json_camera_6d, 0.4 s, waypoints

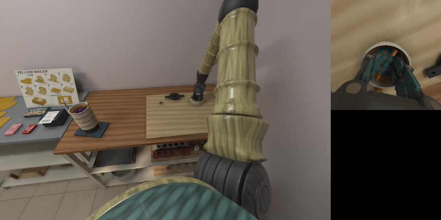R 273 -95 1035, 0 73 68, -80 -41 43, 40. Base. Head -44 43. Camera 677, 0 -73 -68
{"arm": {"position": [0.273, -0.095, 1.035], "rotation": [-0.594, 0.547, -0.589, -0.804, -0.407, 0.433], "gripper": 0.040}, "base": [0.000, 0.000, 0.000], "head": [-0.767, 0.751]}

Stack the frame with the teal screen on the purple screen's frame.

{"arm": {"position": [0.273, -0.104, 1.026], "rotation": [-0.597, 0.545, -0.589, -0.802, -0.410, 0.434], "gripper": 0.040}, "base": [0.000, 0.000, 0.000], "head": [-0.766, 0.751]}
